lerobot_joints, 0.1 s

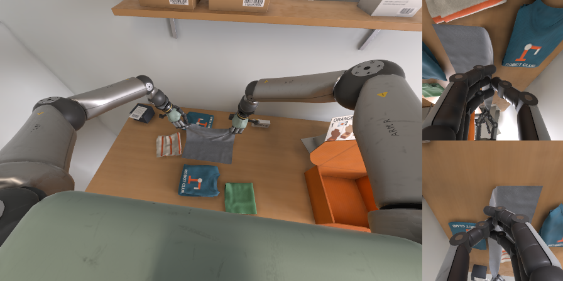R joints 95 12 -128 76 -45 10 -23, 622 -58 986, 11 14 -98, -99 -1 -11, 0, tips 0 -3 143, 23 -5 144, 0 10 150, -23 -5 144. L joints 71 43 -87 71 -58 10 -65, 627 222 986, 11 -44 -89, 99 0 12, 0, tips 0 6 143, 23 -3 145, 0 -11 147, -23 -2 144. Torso joints 918. Base. Head 7 57. Camera 126 11 1631, 53 7 -84, 13 -99 0
{"right_j1.pos": 94.7, "right_j2.pos": 11.7, "right_j3.pos": -127.6, "right_j4.pos": 75.6, "right_j5.pos": -44.9, "right_j6.pos": 9.9, "right_j7.pos": -22.7, "right_grip.pos": 0, "right_thumb_x.pos": 0.0, "right_thumb_y.pos": -2.9, "right_thumb_z.pos": 142.9, "right_index_x.pos": 23.0, "right_index_y.pos": -5.2, "right_index_z.pos": 143.8, "right_middle_x.pos": 0.0, "right_middle_y.pos": 10.0, "right_middle_z.pos": 150.4, "right_ring_x.pos": -23.0, "right_ring_y.pos": -5.0, "right_ring_z.pos": 144.0, "left_j1.pos": 70.5, "left_j2.pos": 43.0, "left_j3.pos": -86.6, "left_j4.pos": 71.1, "left_j5.pos": -58.4, "left_j6.pos": 10.4, "left_j7.pos": -65.1, "left_grip.pos": 0, "left_thumb_x.pos": 0.0, "left_thumb_y.pos": 6.3, "left_thumb_z.pos": 143.2, "left_index_x.pos": 23.0, "left_index_y.pos": -3.5, "left_index_z.pos": 145.1, "left_middle_x.pos": 0.0, "left_middle_y.pos": -11.1, "left_middle_z.pos": 147.1, "left_ring_x.pos": -23.0, "left_ring_y.pos": -2.3, "left_ring_z.pos": 144.0, "t1.pos": 918.2, "forward.pos": 0.0, "left.pos": 0.0, "turn_left.pos": 0.0, "pan.pos": 7.4, "tilt.pos": 57.2}

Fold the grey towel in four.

{"right_j1.pos": 92.1, "right_j2.pos": 10.3, "right_j3.pos": -127.1, "right_j4.pos": 70.6, "right_j5.pos": -44.9, "right_j6.pos": 10.6, "right_j7.pos": -25.2, "right_grip.pos": 0, "right_thumb_x.pos": 0.0, "right_thumb_y.pos": 2.8, "right_thumb_z.pos": 140.1, "right_index_x.pos": 23.0, "right_index_y.pos": -5.2, "right_index_z.pos": 143.9, "right_middle_x.pos": 0.0, "right_middle_y.pos": -5.4, "right_middle_z.pos": 143.9, "right_ring_x.pos": -23.0, "right_ring_y.pos": -4.2, "right_ring_z.pos": 143.8, "left_j1.pos": 70.2, "left_j2.pos": 40.2, "left_j3.pos": -87.6, "left_j4.pos": 65.8, "left_j5.pos": -57.4, "left_j6.pos": 11.6, "left_j7.pos": -67.2, "left_grip.pos": 0, "left_thumb_x.pos": 0.0, "left_thumb_y.pos": 0.8, "left_thumb_z.pos": 141.0, "left_index_x.pos": 23.0, "left_index_y.pos": -3.3, "left_index_z.pos": 145.1, "left_middle_x.pos": 0.0, "left_middle_y.pos": -3.8, "left_middle_z.pos": 144.6, "left_ring_x.pos": -23.0, "left_ring_y.pos": -2.4, "left_ring_z.pos": 144.0, "t1.pos": 919.2, "forward.pos": 0.1, "left.pos": 0.1, "turn_left.pos": 0.0, "pan.pos": 7.5, "tilt.pos": 57.2}
